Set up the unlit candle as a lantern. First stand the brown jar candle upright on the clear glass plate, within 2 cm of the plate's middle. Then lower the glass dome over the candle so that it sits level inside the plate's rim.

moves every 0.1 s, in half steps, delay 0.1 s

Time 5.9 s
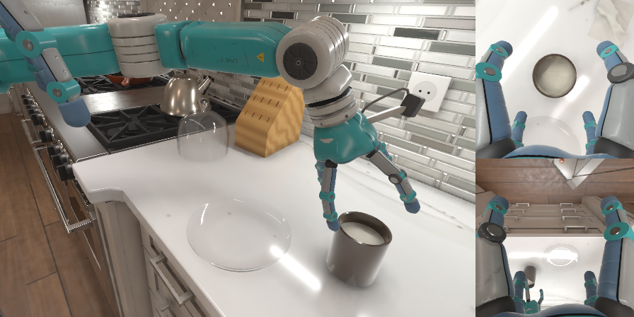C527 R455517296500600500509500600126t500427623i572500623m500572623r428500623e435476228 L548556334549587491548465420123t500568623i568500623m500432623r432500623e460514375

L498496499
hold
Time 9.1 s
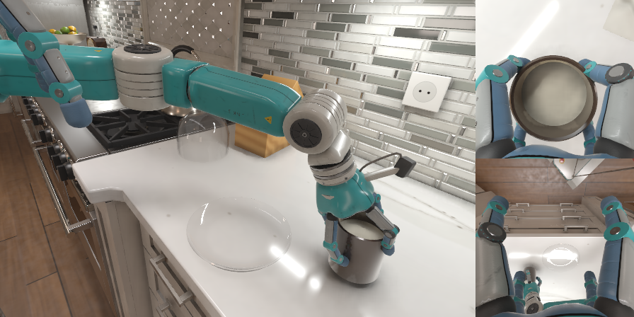C527 R456517296500600500509500600126t500427623i572500623m500572623r428500623e435476228 L553576333549587491549465420077t500543622i544500623m500452623r453500623e461525368

R496496499 L466436511
L437452521500498503500
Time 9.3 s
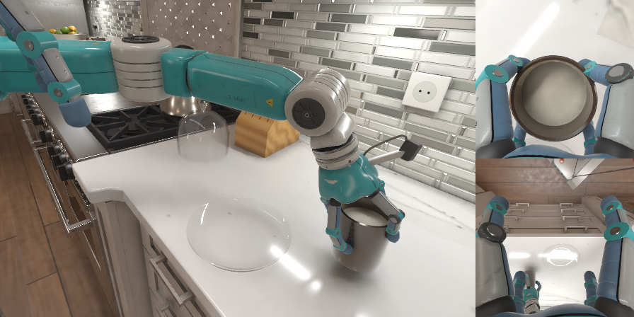C527 R455517296500600500509500600126t500427623i572500623m500572623r428500623e435476228 L552569333549587491549465420077t500543622i544500623m500452623r453500623e461522369

L415474532
L404488534500498503500
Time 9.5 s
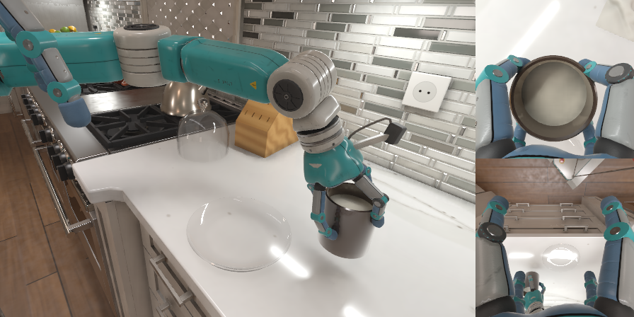C527 R455517296500600500509500600126t500427623i572500623m500572623r428500623e435476228 L544565336548587492550466420077t500543622i544500623m500452623r453500623e459518378

L401496534i450499475r552499476
L401498534499498504500i450498475r552498476
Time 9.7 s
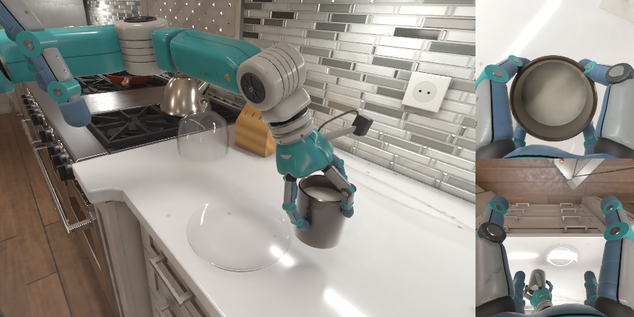C527 R455517296500600500509500600126t500427623i572500623m500572623r428500623e435476228 L534565339547588493550466421077t500543622i544500623m500452623r453500623e456515389

L401500534501498506500i450498475r552498476e459482574
L404502534i450498475r552498476e459482564
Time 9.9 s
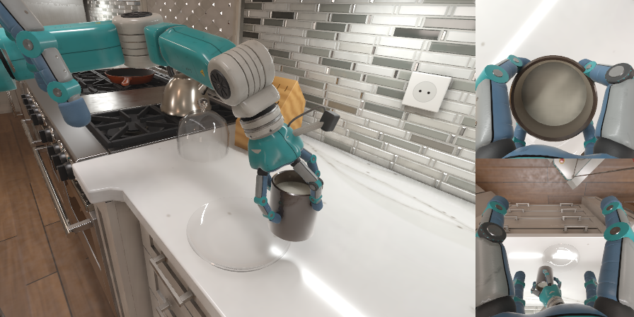C527 R455517296500600500509500600126t500427623i572500623m500572623r428500623e435476228 L523565343546588493551466421077t500543622i544500623m500452623r453500623e452514398

L416508528500500503500i450498475r552498476e462490554
L430514524499500504500i450498475m499553475r552498476e468498543
